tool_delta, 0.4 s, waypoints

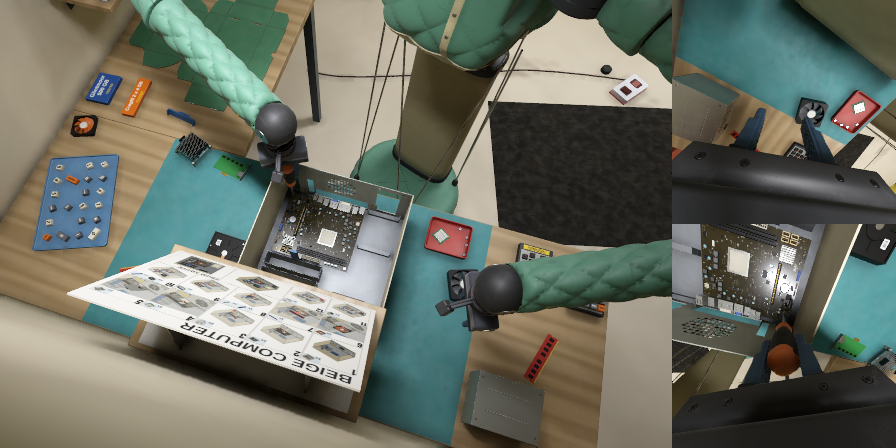R -132 952 511, 0 100 0, -98 0 -19, 32. L 277 934 159, 0 100 0, 0 0 100, 50. Base. Camera 1138, -1 93 36, 100 1 0

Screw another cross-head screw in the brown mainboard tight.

R501502500500499395469 L500500500499501500500 B500500500
